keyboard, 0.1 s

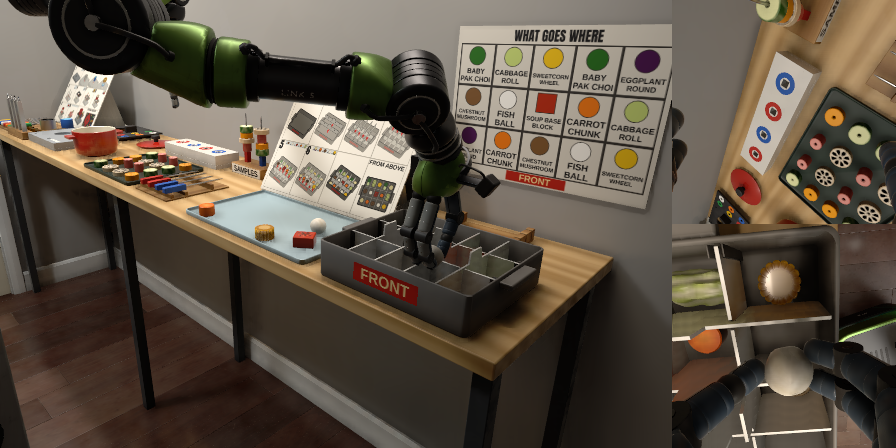R 143 280 652, 0 100 0, -69 0 -72, 26, tips 0 -21 145, 12 22 147, -12 23 147. L -389 117 1382, 17 84 51, -36 54 -76, 126, tips 0 75 145, 12 -74 147, -12 -74 147. Base. Camera 369, 0 35 94, 100 -1 0

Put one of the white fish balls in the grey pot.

R> d1 f2 w1 x15
